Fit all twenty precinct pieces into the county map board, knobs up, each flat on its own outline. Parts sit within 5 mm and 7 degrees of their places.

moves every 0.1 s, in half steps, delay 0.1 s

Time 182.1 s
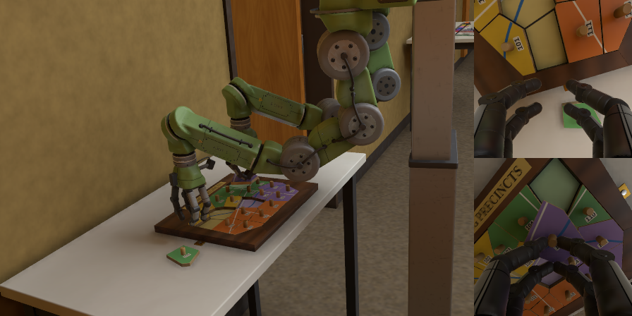C519 R495641624500600501596500529007t518488647i518511647m482506646r482494646e565606640 L456645563500600502562502422030t518523647i518477647m482478647r482523647e528607557

R504510411497510500500 L458504406496504501500
R500520434498508501500 L463512433
R501526462498504501500 L475516458497502500500
R503524485 L491514482
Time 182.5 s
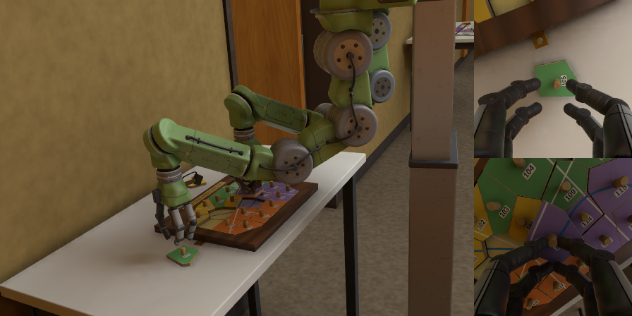C519 R496645606500600501597500523007t518488647i518511647m482506646r482494646e562609635 L448647545501600501560501420030t518523647i518477647m482478647r482523647e521606552

R505518496t500509496i500488495 L500510497
R503510500 L504504502
Re509462505 Le514462502
hold
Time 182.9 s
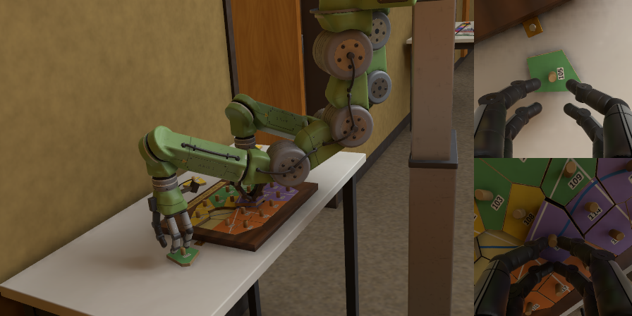C519 R496649605500600501597500523007t518488647i518511647m482506646r482494646e564608635 L447649543501600500560500420030t518523647i518477647m482478647r482523647e521607552

R503496500498502501500 L501498502
Le511460501
Le511462501
Le513460500
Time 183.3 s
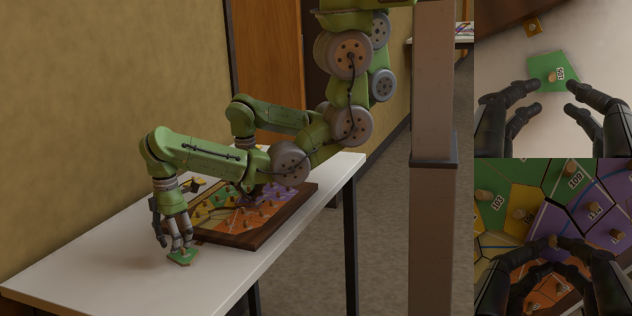C519 R496648605500600500598500522007t518488647i518511647m482506646r482494646e564606635 L447649543501600500560500420030t518523647i518477647m482478647r482523647e521607552

Le513460500
R505500504 L504496502
R504500505 L505496504
hold
hold
